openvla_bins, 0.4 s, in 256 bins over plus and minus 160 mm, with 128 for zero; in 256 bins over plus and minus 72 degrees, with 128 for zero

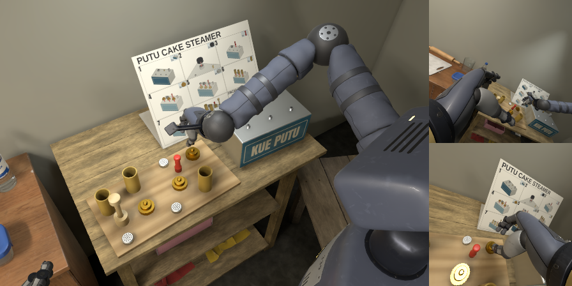R -77 -21 982, -24 53 81, -23 -84 48, 30, tips 15 24 125, 24 69 125, 6 69 125, -10 40 66, -21 39 59. L -168 193 439, 36 -44 82, 89 43 -16, 96, tips 15 12 123, 21 -106 124, 4 -106 125, -13 -107 122, -28 -104 102. Camera 859, 2 -66 -75

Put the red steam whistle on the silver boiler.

109 150 128 122 126 100 79 128 128 128 128 128 128 128 128 128 128 128 128 128 128 128 128 128 128 128 128 128 255 128 128 128 128 128 128 128 128 128 128 128 128 128 128 128
